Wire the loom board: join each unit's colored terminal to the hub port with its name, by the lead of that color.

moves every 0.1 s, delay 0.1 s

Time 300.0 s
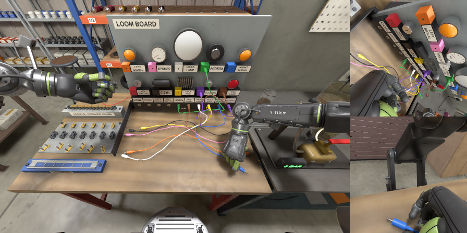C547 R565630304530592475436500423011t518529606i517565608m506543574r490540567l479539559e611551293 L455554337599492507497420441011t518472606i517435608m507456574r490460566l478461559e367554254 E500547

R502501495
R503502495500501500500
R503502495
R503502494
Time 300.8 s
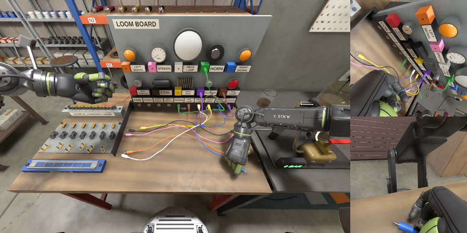C547 R567632302530592474435500424011t518529606i517565608m506543574r490540567l479539559e612552291 L455554337599492507497420440011t518472606i517435608m507456574r490460566l478461559e367554254 E500547

R500505499
R500505499
R500505499
R500504499
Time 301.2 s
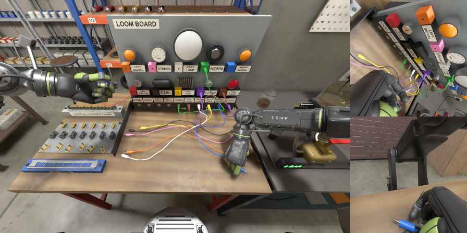C547 R566634302530592474435500424011t518529606i517565608m506543574r490540567l479539559e612554292 L455554337599492507497420441011t518472606i517435608m507456574r490460566l478461559e367554254 E500547

R501504499
R501505499
R500499499
Rt499500501i500501501
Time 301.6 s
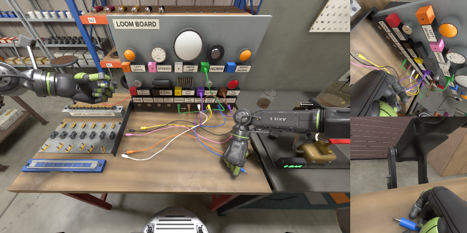C547 R566636302530592474435500424010t518529606i518565607m506543574r490540567l479539559e612554292 L455554337599492507497420440011t518472606i517435608m507456574r490460566l478461559e367554254 E500547

hold
hold
hold
hold
R501500499t500505500i501495500
